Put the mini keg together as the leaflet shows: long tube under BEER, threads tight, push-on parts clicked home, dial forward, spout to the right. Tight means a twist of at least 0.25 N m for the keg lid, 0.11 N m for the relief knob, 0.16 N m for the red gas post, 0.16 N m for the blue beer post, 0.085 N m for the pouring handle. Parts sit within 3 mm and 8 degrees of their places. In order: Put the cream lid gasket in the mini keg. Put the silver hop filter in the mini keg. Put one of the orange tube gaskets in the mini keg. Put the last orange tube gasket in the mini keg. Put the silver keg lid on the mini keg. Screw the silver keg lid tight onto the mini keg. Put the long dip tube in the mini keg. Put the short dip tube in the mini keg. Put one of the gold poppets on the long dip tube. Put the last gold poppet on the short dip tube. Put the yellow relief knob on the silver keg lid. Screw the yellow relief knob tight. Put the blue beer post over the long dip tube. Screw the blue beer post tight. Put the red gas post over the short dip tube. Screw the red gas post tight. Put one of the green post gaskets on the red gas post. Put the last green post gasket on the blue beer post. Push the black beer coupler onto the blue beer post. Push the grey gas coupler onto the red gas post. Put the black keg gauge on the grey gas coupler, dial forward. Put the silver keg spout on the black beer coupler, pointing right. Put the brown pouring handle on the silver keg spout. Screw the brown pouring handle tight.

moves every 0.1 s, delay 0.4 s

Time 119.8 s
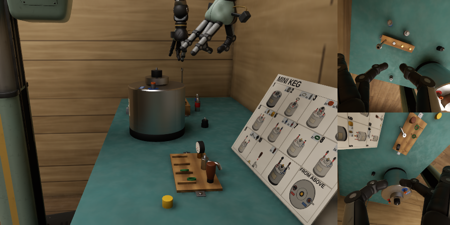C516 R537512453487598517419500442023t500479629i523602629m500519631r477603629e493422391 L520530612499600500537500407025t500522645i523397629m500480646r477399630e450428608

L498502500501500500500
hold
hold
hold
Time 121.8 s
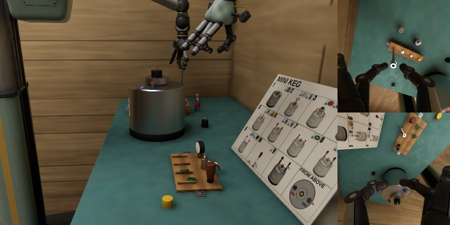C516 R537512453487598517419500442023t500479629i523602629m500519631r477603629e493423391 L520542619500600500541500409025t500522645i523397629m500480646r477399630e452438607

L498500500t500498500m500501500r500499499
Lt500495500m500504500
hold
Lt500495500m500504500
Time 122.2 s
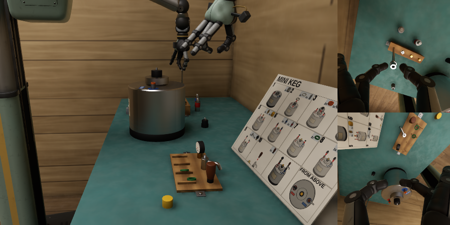C516 R537512453487598517419500442023t500479629i523602629m500519631r477603629e493423391 L521542619500600500541500409025t500522645i523397629m500480646r477399630e452438607

Lt500495500m500504500
Lt500495500m500504500
Lt500495500m500504500
Lt500495500m500504500
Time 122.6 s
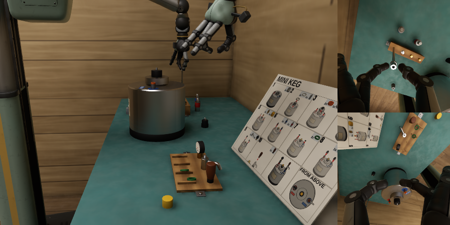C516 R537512453487598517419500442023t500479629i523602629m500519631r477603629e493423391 L520542619500600500541500409017t500518645i523397629m500483646r477399631e452438607

Lt500499500m500501500
Lt500495497i500502502m500509496r500499499
L498498500t500489495i500506505m500517492r500503502
L498496500t500486493m500522489r500506505
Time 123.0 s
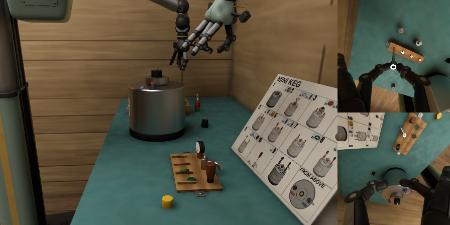C516 R537512453487598517419500442023t500479629i523602629m500519631r477603629e493423391 L520542619500600500541500409009t500513646i523397629m500486647r477399631e452438607

L498492500i500506505r500507505
L498487499t500486494i500506505r500505504
L498483499i500506505r500504503
L498482499i500507505
L499481500
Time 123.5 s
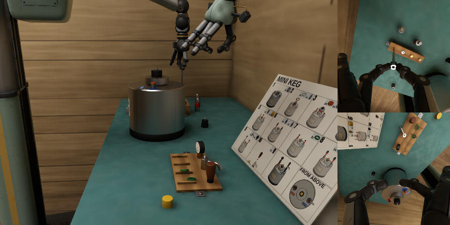C516 R537512453487598517419500442023t500479629i523602629m500519631r477603629e493423391 L520541619500600500541500409006t500512644i523403634m500488646r477406637e452437608

L499481500
L498482499i500503502r500501500
L498486499
L498492500
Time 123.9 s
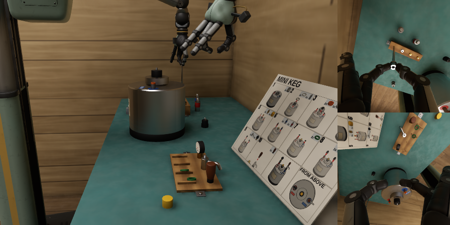C516 R537512453487598517419500442023t500479629i523602629m500519631r477603629e493423391 L520534619500600500541500409006t500512644i523409639m500488646r477410640e451433609

Lr500504502
Lr500506504
hold
L499498499
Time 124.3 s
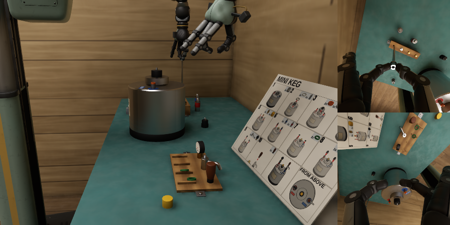C516 R537512453487598517419500442023t500479629i523602629m500519631r477603629e493423391 L520528619500600500541500409006t500512644i523413641m500488646r477412640e450430609

L498493497r500501500
L498487492r500499499
L498481479500497500500
L497478466500495500500r500502501
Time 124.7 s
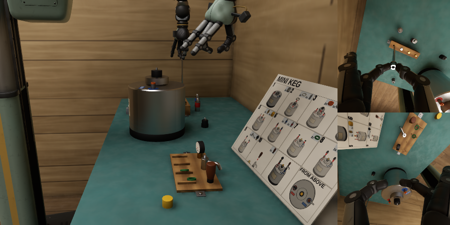C516 R537512453487598517419500442023t500479629i523602629m500519631r477603629e493423391 L520528619500600500541500409006t500512644i523413641m500488646r477417643e450430609

L496477459500495500500
L496475456500494500500
L497474454500494500500e506483488
L497475455500495501500e507480484
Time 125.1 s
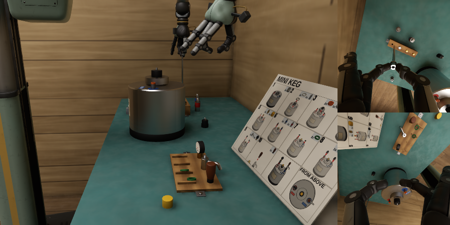C516 R537512453487598517419500442023t500479629i523602629m500519631r477603629e493423391 L520521610500600500544500410006t500512644i523413641m500488646r477417643e449425609

L496475455500495501500e508478481
L496475455500494500500e508478480
L496475456500494500500e508477477
L496475456500495501500e508478475
